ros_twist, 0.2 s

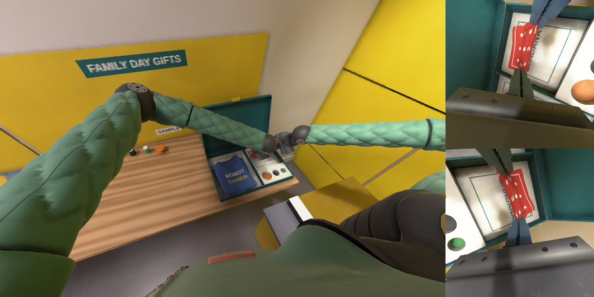R 594 -487 79, 47 21 -86, 88 -5 47, 3. L 596 -385 80, 47 -19 -86, -88 -6 -47, 2. Base. Head -18 48. Camera 137 -34 724, 63 -20 -75, -31 -95 0

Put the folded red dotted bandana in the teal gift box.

right_twist: {linear: {x: -0.044, y: -0.001, z: -0.037}, angular: {x: -0.01, y: -0.05, z: -0.02}}
right_gripper: {position: 0.005}
left_twist: {linear: {x: -0.043, y: -0.002, z: -0.040}, angular: {x: 0.01, y: -0.04, z: 0.00}}
left_gripper: {position: 0.005}
cmd_vel: {linear: {x: 0.000, y: 0.000}, angular: {z: 0.00}}
head: {pan: 0.00, tilt: 0.00}
